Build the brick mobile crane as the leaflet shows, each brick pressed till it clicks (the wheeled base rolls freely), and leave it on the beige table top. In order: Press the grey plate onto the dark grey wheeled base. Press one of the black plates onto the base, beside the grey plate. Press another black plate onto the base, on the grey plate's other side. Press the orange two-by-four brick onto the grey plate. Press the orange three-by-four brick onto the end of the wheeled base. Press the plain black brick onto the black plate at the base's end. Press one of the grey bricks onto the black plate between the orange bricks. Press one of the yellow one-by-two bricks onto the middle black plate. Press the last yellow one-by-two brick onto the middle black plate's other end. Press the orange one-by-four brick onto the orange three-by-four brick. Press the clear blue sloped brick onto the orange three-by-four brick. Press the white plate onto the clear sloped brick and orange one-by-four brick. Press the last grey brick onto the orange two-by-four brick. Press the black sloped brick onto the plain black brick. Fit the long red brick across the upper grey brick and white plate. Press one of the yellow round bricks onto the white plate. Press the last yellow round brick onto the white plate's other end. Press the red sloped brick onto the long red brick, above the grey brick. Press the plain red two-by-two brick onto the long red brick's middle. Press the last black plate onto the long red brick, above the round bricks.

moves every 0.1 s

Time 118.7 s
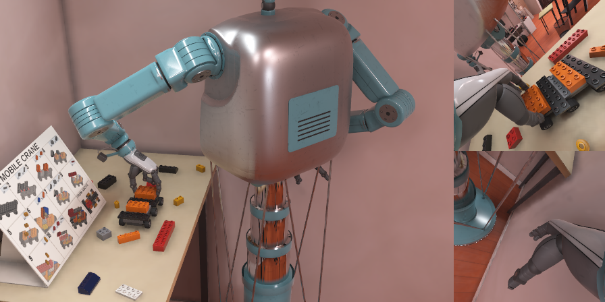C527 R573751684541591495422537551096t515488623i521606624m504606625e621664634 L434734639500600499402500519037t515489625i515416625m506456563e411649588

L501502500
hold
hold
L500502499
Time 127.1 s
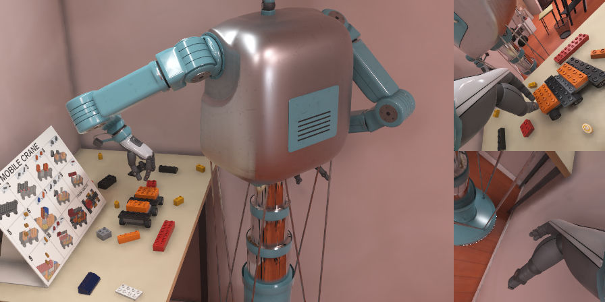C527 R573751684541591495422537551096t515488623i521606624m504606625e621664634 L431725644500600500402500520000t515463624i516443626m506456574e409646590

hold
hold
L497492503t500505500i500495500
L493485508500502500500t500511500i499489500
L490487511500513500500t500516500i499484500
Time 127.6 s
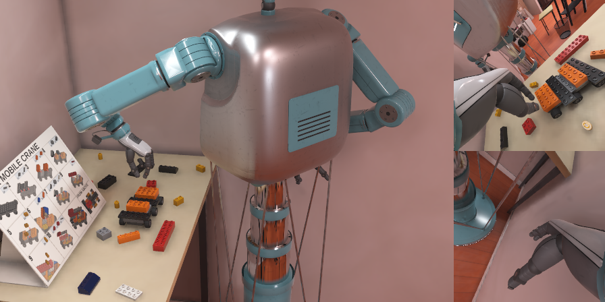C527 R573751684541591495422537551096t515488623i521606624m504606625e621664634 L430722645500600500402500520005t515467625i516439626m506456574e409645590

L489496513500524500500t500518500i500482500
L488502515500533500500t500519500i500482500
L486504517500537500500t500519500i500482500
L483506519500538501500t500516500i500485500
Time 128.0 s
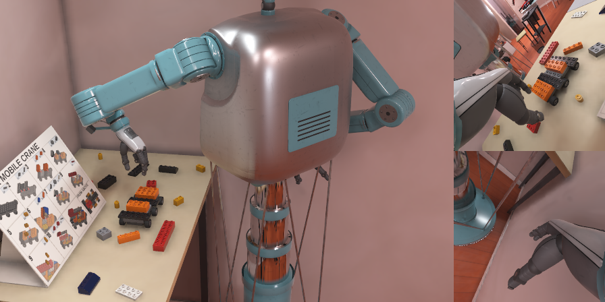C527 R573751684541591495422538551096t515488623i521606624m504606625e621664634 L425721650501600501415500553033t515486625i515419626m506456574e410647604

L482507521500538501500
L481508521500538501500
L481508522500539501500
L480508522500539501500
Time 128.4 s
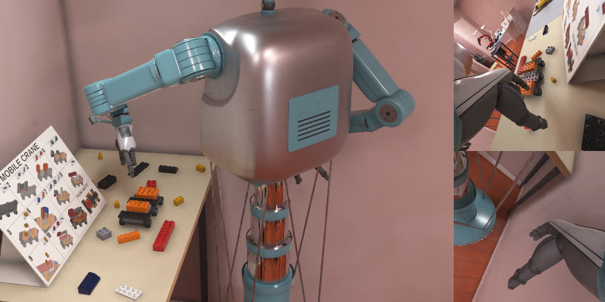C527 R573751684541591495422538551096t515488623i521606624m504606625e621664634 L416724659501600500461500592052t515499625i515407626m506456574e414648621

L481508522500539501500
L482508520500538501500
L484507518501538501500
L486506515501536501500
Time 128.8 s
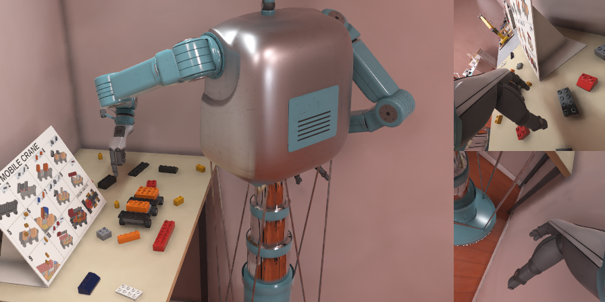C527 R573751684541591495422538551096t515488623i521606624m504606625e621664634 L409727667501600500508500600053t515499625i515407626m506456574e418647630

L489507512501532501500
L490510511500520501500
L491513511
L494510507500501500500
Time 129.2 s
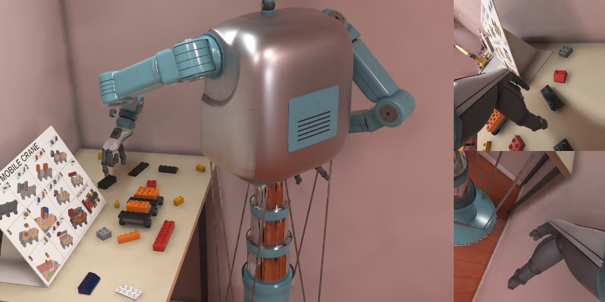C527 R573751684541591495422537551096t515488623i521606624m504606625e621664634 L404731672500600500544500590053t515499625i515407626m506456574e420647634

hold
hold
L500500500
hold
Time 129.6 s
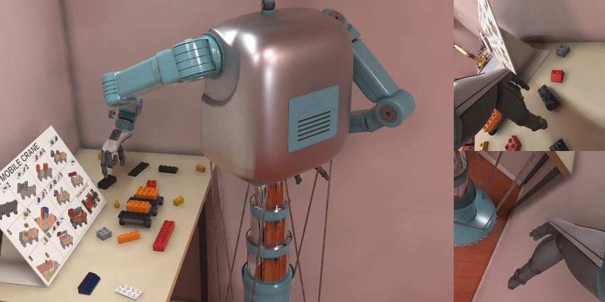C527 R573751684541591495422537551096t515488623i521606624m504606625e621664634 L403732673500600500544500590053t515499625i515407626m506456574e421647635

hold
hold
L491507500
L484513499
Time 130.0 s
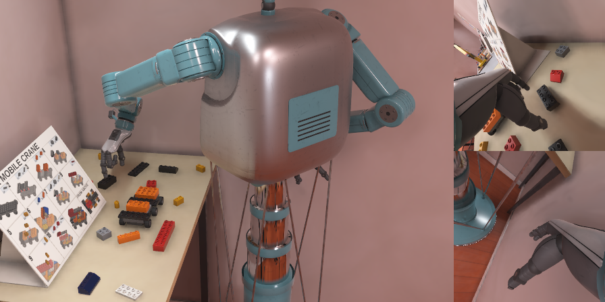C527 R573751684541591495422537551096t515488623i521606624m504606625e621664634 L402733673500600500544500590053t515499625i515407626m506456574e422648635

L483517499
L487518499
L492518500
L497516500
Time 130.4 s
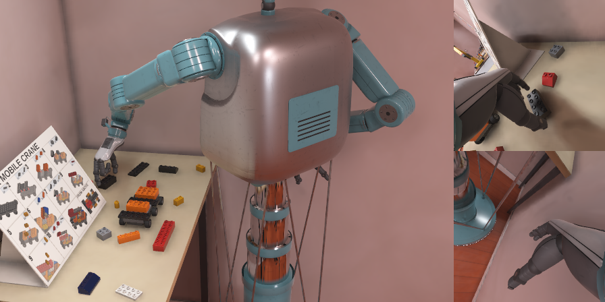C527 R573751684541591495422538551096t515488623i521606624m504606625e621664634 L397740672500600500544500590053t515499625i515407626m506456574e428652639

L500510500
hold
hold
hold
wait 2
